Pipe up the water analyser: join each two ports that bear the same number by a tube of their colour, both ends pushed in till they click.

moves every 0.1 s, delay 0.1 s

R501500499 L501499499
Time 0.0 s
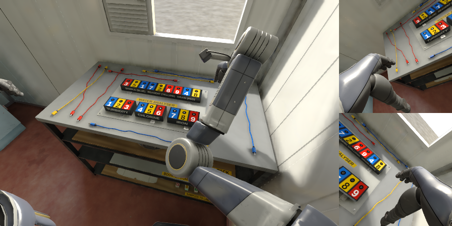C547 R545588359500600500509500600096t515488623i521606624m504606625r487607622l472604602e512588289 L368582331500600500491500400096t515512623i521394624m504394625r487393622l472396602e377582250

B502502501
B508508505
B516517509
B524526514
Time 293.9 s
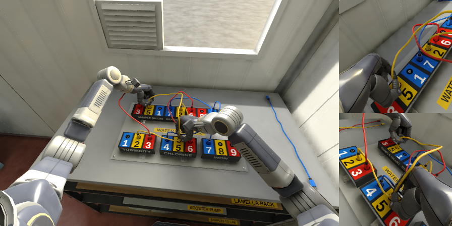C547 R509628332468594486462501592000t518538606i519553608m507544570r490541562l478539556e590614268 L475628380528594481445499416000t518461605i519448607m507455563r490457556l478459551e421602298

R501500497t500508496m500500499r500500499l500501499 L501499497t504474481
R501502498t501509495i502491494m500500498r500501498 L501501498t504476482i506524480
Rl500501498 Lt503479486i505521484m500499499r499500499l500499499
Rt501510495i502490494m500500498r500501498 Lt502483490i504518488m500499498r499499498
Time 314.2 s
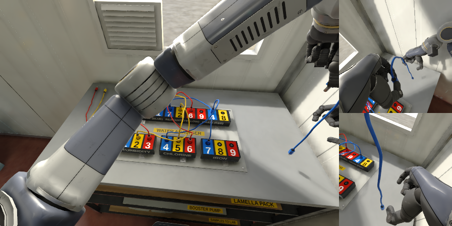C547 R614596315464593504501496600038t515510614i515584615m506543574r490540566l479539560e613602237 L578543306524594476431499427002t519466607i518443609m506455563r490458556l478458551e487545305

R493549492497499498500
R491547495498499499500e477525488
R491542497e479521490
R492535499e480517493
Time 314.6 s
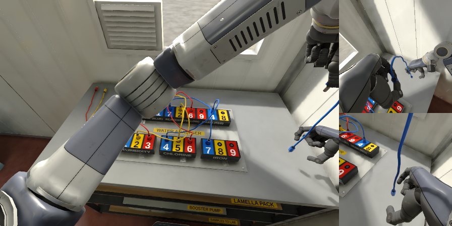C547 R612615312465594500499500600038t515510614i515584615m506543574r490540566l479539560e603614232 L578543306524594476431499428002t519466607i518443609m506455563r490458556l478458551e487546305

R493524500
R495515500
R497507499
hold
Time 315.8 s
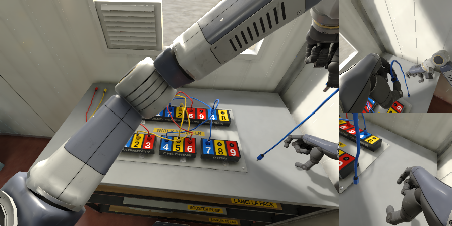C547 R610627312465594500499500600038t515510614i515584615m506543574r490540566l479539560e596620230 L578543306524594476431499428002t519466607i518443609m506455563r490458556l478458551e487546305

hold
hold
hold
hold
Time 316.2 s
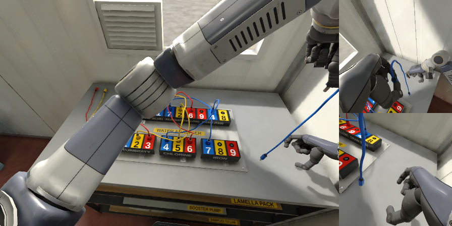C547 R610627312465594500499500600038t515510614i515584615m506543574r490540566l479539560e596620230 L578543306524594476431499428002t519466607i518443609m506455563r490458556l478458551e487546305

hold
hold
hold
hold
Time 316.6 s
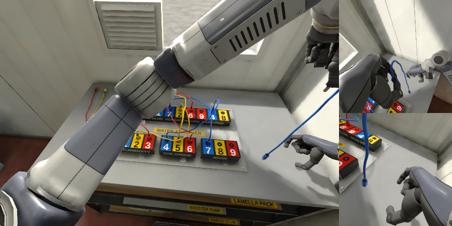C547 R610627312465594500499500600038t515510614i515584615m506543574r490540566l479539560e596620230 L578543306524594476431499428002t519466607i518443609m506455563r490458556l478458551e487546305

Lt501475482i506526478r500499500
hold
hold
hold
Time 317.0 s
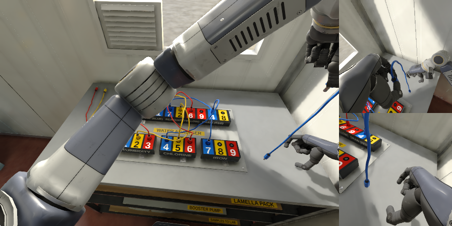C547 R610627312465594500499500600038t515510614i515584615m506543574r490540566l479539560e596620230 L578543306524594476431499428002t518466607i519443609m506455563r490457556l478458551e487546305

hold
hold
hold
hold
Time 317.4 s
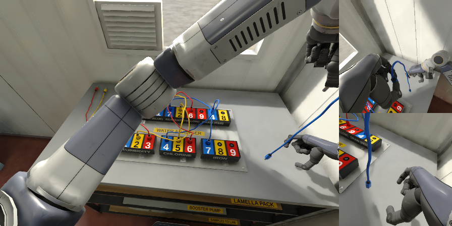C547 R610627312465594500499500600038t515510614i515584615m506543574r490540566l479539560e596620230 L578543306524594476431499428002t517466607i519443609m506455563r490457556l478458551e487546305

hold
hold
hold
hold
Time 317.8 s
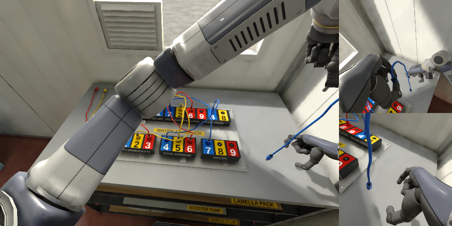C547 R610627312465594500499500600038t515510614i515584615m506543574r490540566l479539560e596620230 L578543306524594476431499428002t517466607i519443609m506455563r490457556l478458551e487546305

hold
hold
hold
hold
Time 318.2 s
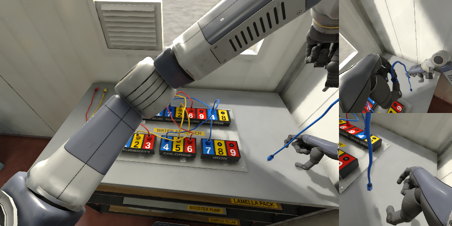C547 R610627312465594500499500600038t515510614i515584615m506543574r490540566l479539560e596620230 L578543306524594476431499428002t517466607i519443609m506455563r490457556l478458551e487546305

hold
hold
hold
hold
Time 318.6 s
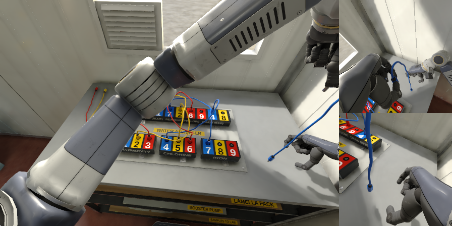C547 R610627312465594500499500600038t515510614i515584615m506543574r490540566l479539560e596620230 L578543306524594476431499428002t517466607i519443609m506455563r490457556l478458551e487546305

hold
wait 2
R498500499i500499499
R495501499500498500500t501508492i501491492
R491503500500495500500t500503499i500498500
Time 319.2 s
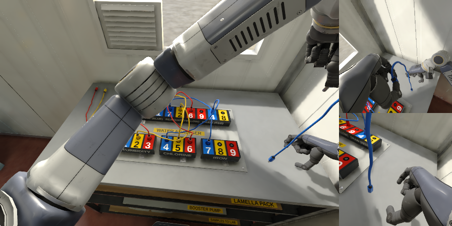C547 R609628312465594500499500600038t515510614i515584615m506543574r490540566l479539560e596620230 L578543306524594476431499428002t517466607i519443609m506455563r490457556l478458551e487546305

R485506501501492500500t500504499i500497500m500500499r500501498l500501499
R480508500501491500500t500502497i500498497m500500501r499500500l500501500
R478508500500491500500i501494494
R479507499500492500500i501499495m500500501r500500501l500500501
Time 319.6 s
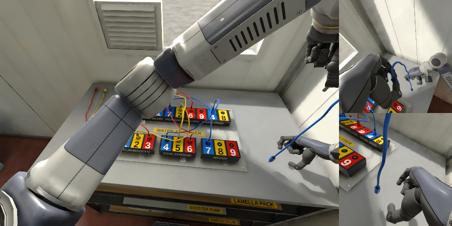C547 R604630312465594497488499599030t516516611i515578612m506543574r490540565l478539559e594621230 L578543306524594476431499428002t517466607i519443609m506455563r490457556l478458551e487546305

R485505499500495500500t500502498i500498499 Lt504476483i506526477
R491502499500498500500i500499500
R495500499t501503499i501496499m500500499r500500499l501500499
Ri500498500l501500500
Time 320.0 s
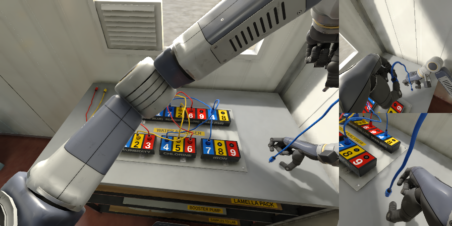C547 R597633312466594494480500598025t516519607i516574608m506543575r490540566l478539560e592623231 L578543306524594476431499428002t517466607i519443609m506455563r490457556l478458551e487546305

Ri500498500
Rt500503499i500497499m500500498r500500498l500500499
Rt500499500i500499500m500500501r500500501l500499500
R499499499t500503500i501495499m500501500r500500499l500500499
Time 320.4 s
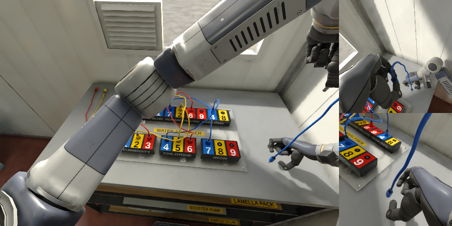C547 R597633312465594494480499598020t517522606i517571607m506543573r490540565l479539559e592623231 L578543306524594476431499428002t517466607i519443609m506455563r490457556l478458551e487546305

R496500498500499499500t500504501i500496501m500500501r500500501l500500501
R493501497500497498500i500496501
R491501496500497498500t501503500i501496501
R491501496500497499500t501503500i501495500
